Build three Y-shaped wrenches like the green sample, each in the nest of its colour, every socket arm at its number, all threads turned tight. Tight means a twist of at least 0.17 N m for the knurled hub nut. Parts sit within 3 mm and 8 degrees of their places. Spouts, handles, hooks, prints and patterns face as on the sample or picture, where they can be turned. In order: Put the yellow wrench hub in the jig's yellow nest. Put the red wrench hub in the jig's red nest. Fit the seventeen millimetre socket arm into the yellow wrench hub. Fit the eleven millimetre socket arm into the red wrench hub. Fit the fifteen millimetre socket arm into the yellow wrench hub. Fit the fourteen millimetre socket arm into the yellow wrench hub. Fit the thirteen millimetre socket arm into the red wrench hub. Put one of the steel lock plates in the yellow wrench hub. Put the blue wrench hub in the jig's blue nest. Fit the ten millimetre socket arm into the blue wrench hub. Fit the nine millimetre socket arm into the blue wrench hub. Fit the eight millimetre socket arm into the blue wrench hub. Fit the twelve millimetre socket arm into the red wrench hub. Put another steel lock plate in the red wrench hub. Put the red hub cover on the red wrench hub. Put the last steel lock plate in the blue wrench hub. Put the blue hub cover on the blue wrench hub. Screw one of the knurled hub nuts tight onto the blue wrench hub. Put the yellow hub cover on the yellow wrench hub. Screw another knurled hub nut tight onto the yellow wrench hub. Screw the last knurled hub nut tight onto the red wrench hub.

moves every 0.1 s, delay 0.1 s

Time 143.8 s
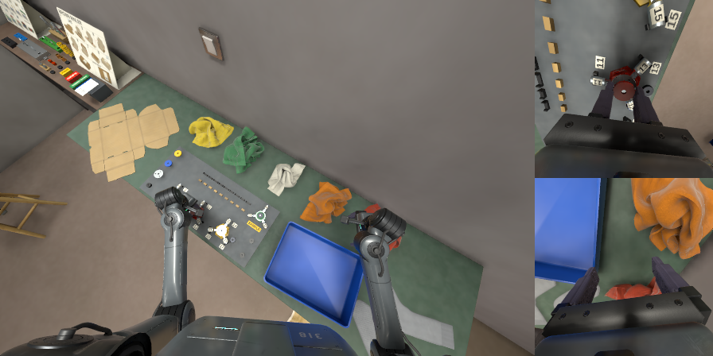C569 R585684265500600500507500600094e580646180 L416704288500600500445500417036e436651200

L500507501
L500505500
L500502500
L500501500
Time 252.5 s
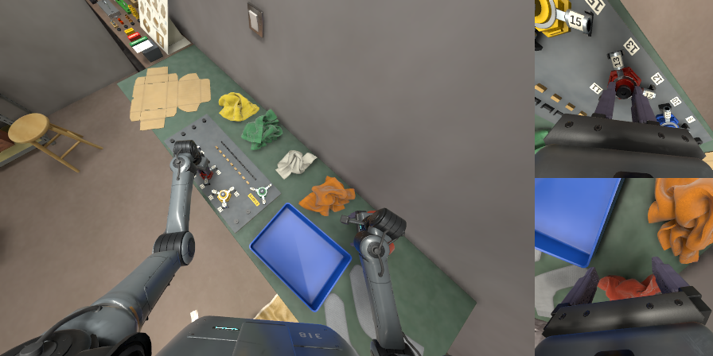C568 R584683265500600500507500600094e579645180 L422705338500600500400500501031e433641249

L500500500500444501500
L500500500500444501500
L500500500500444500500e509494511
L500500500500444500500
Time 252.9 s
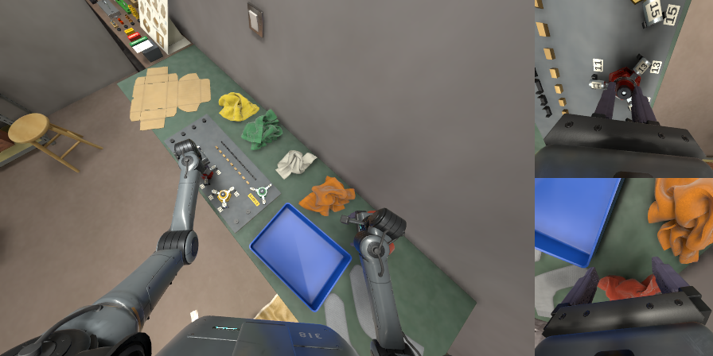C568 R584683265500600500507500600094e579645180 L422705338500600500427500431031e435641250

L500499501500443500500
L499500500500443500500
L500500500500444500500
L500500500500444500500
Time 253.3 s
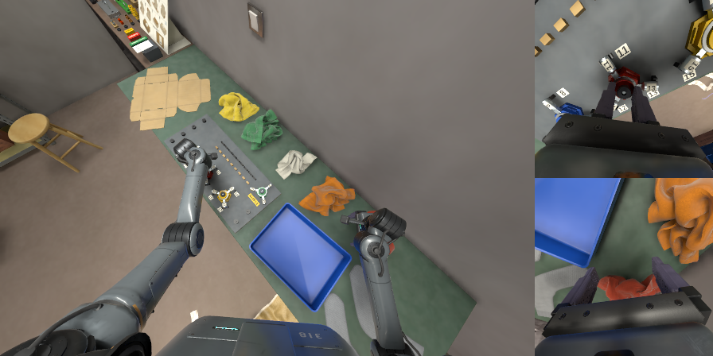C568 R584683265500600500507500600094e579645180 L422705338500600500507500400031e439637256

L500500501499444500500
L500500500499444500500
L500499500500446501500
L500500500500455501500
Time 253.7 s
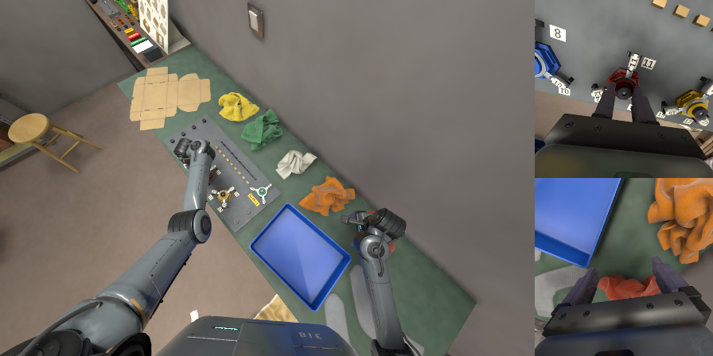C568 R584683265500600500507500600094e579645180 L422705339501600500581500441031e446631264

L500500500500467500469
L500500500500482500500
hold
hold
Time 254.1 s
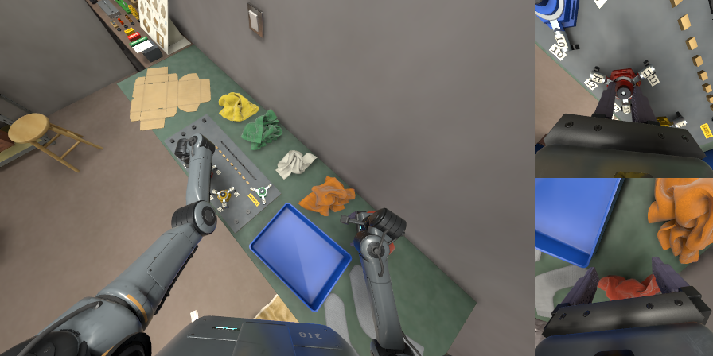C568 R584683265500600500507500600094e579645180 L422705338500600500599500489031e449627268

L500500500500500500500
Le497502499
hold
hold
